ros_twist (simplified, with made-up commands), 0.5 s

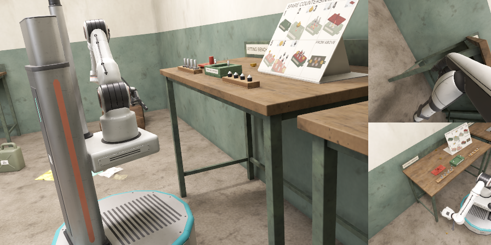R 337 480 636, 9 -37 -92, 100 3 9, 99, tips 21 -16 175, 22 147 177, 9 62 106, -14 57 93, -31 56 85. Base. Camera -375 -1227 1058, 50 82 -28, 83 -55 -11

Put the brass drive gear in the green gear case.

twist: {linear: {x: 0.001, y: 0.001, z: -0.093}, angular: {x: 0.00, y: 0.00, z: 0.00}}
gripper: {position: 0.098}
thumb: {thumb_x: 0.000, thumb_y: 0.000, thumb_z: 0.000}
index: {index_x: 0.000, index_y: 0.000, index_z: 0.000}
middle: {middle_x: 0.000, middle_y: 0.000, middle_z: 0.000}
ring: {ring_x: 0.000, ring_y: 0.000, ring_z: 0.000}
little: {little_x: 0.000, little_y: 0.000, little_z: 0.000}
cmd_vel: {linear: {x: 0.000, y: 0.000}, angular: {z: 0.000}}
